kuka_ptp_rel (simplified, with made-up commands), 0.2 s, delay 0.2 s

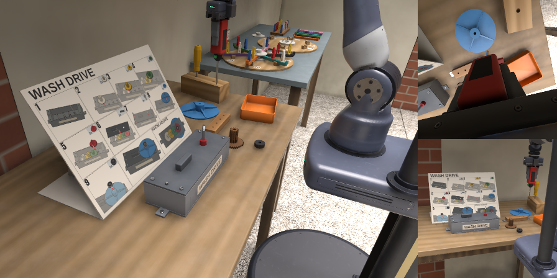R joints 13 29 69 0 81 -6, 532 -104 260, 1 0 -100, -12 -99 0, 42. Torso joints 496. Base. Camera 154 855 493, 33 -79 -51, -91 -41 4

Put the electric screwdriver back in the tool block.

PTP_REL {A1 2.83, A2 4.91, A3 -7.69, A4 -0.18, A5 2.96, A6 -1.56}
GRIP(31.8)
